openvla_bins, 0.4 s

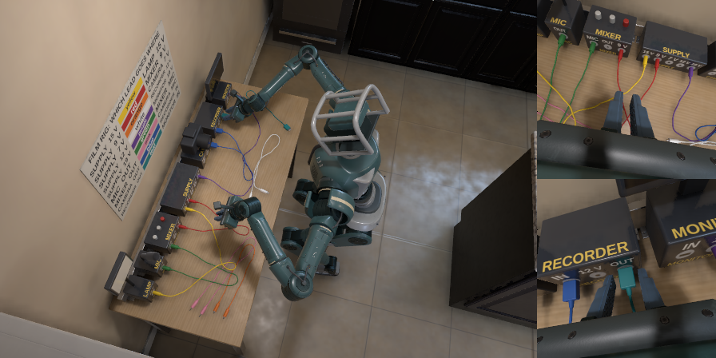R -197 -303 1943, -69 13 71, 28 -85 44, 34. L -187 140 1547, -60 22 77, 25 -86 44, 12. Base. Camera 2429, 2 -45 -89

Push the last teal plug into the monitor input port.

164 124 102 129 112 98 78 128 128 128 128 128 128 27 128 128 128
